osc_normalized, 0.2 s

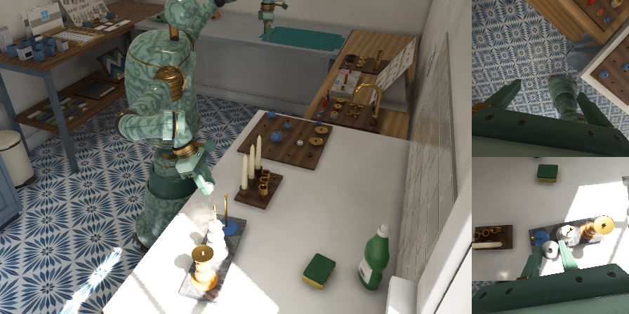R 243 -763 234, 41 -11 -91, -26 -97 0, 33. L 482 307 314, 1 0 -100, 0 -100 0, 110. Base. Camera 312 -1606 945, 1 81 -59, 100 -1 1

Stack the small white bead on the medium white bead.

[-0.040, -0.192, 0.044, -0.006, 0.003, -0.022, 0.45, 0.000, 0.000, 0.000, 0.000, 0.000, 0.000, -1.00, 0.000, 0.000, 0.000]
